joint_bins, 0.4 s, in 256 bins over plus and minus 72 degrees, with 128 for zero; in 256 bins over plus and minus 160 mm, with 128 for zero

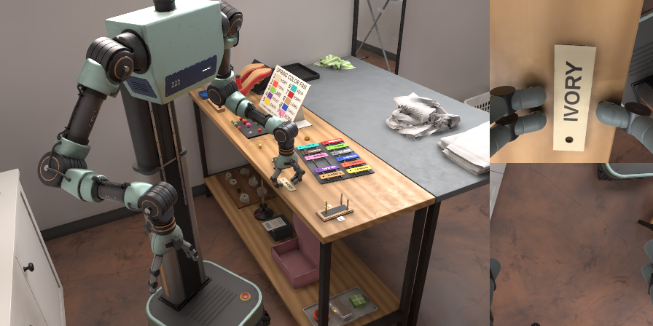R joints -15 39 112 38 -92 -77, 347 -385 146, 0 0 -100, 0 100 0, 126, tips 0 -75 146, 12 74 147, -12 74 147. L joints -24 12 100 11 -75 63, 268 298 1, 0 0 -100, -49 -87 0, 40, tips 0 29 130, 12 -28 130, -12 -28 131. Torso joints 892. Base. Camera 1056 -906 976, -55 66 -51, 79 60 -7

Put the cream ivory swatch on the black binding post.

128 128 128 128 128 128 255 128 128 128 128 128 128 128 128 128 128 128 128 128 128 128 52 128 125 127 128 131 128 128 132 128 128 128 128 128
